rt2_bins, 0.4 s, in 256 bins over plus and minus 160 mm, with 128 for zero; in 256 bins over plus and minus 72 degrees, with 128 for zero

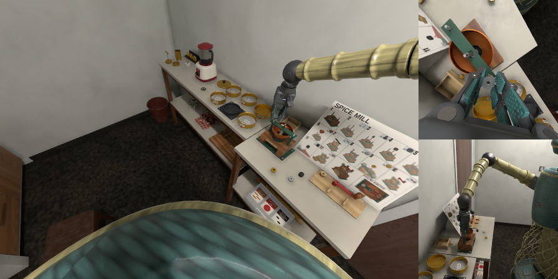R 829 -5 182, 1 0 -100, -13 99 0, 23. Camera 120 33 730, 58 28 -77, 44 -90 0

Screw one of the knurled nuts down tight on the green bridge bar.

0 127 127 122 129 129 128 255
